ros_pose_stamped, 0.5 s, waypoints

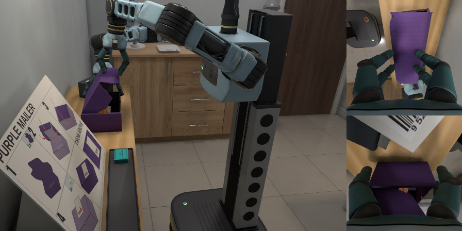R 520 -146 62, 0 39 -92, -100 3 1, 112, tips 19 -72 128, 19 72 128, -19 73 127, -19 -80 123. L 482 -23 207, 13 0 -99, 99 -6 13, 41, tips 19 29 131, 19 -28 131, -19 -28 131, -19 29 131. Base. Camera 496 1067 535, -20 -88 -43, -98 21 4
right_pose: {position: {x: 0.5200, y: -0.1464, z: 0.0616}, orientation: {x: -0.684, y: 0.703, z: 0.140, w: 0.138}}
right_gripper: {position: 0.1117}
right_thumb: {thumb_x: 0.0186, thumb_y: -0.0720, thumb_z: 0.1279}
right_index: {index_x: 0.0186, index_y: 0.0719, index_z: 0.1277}
right_middle: {middle_x: -0.0186, middle_y: 0.0730, middle_z: 0.1272}
right_ring: {ring_x: -0.0186, ring_y: -0.0800, ring_z: 0.1234}
left_pose: {position: {x: 0.4819, y: -0.0226, z: 0.2067}, orientation: {x: 0.726, y: 0.684, z: 0.047, w: 0.047}}
left_gripper: {position: 0.0409}
left_thumb: {thumb_x: 0.0186, thumb_y: 0.0287, thumb_z: 0.1308}
left_index: {index_x: 0.0186, index_y: -0.0284, index_z: 0.1312}
left_middle: {middle_x: -0.0186, middle_y: -0.0283, middle_z: 0.1312}
left_ring: {ring_x: -0.0186, ring_y: 0.0286, ring_z: 0.1310}
base: {forward: 0.0000, left: 0.0000, turn_left: 0.000}

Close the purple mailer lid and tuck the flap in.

right_pose: {position: {x: 0.5190, y: -0.1473, z: 0.0561}, orientation: {x: -0.687, y: 0.700, z: 0.135, w: 0.137}}
right_thumb: {thumb_x: 0.0186, thumb_y: -0.0725, thumb_z: 0.1276}
right_index: {index_x: 0.0186, index_y: 0.0716, index_z: 0.1279}
right_middle: {middle_x: -0.0186, middle_y: 0.0270, middle_z: 0.1360}
right_ring: {ring_x: -0.0186, ring_y: -0.0270, ring_z: 0.1354}
left_pose: {position: {x: 0.5164, y: -0.0247, z: 0.1743}, orientation: {x: 0.723, y: 0.686, z: 0.055, w: 0.056}}
left_gripper: {position: 0.0414}
left_thumb: {thumb_x: 0.0186, thumb_y: 0.0295, thumb_z: 0.1317}
left_index: {index_x: 0.0186, index_y: -0.0288, index_z: 0.1313}
left_middle: {middle_x: -0.0186, middle_y: -0.0281, middle_z: 0.1314}
left_ring: {ring_x: -0.0186, ring_y: 0.0289, ring_z: 0.1315}
base: {forward: -0.0001, left: 0.0000, turn_left: 0.000}
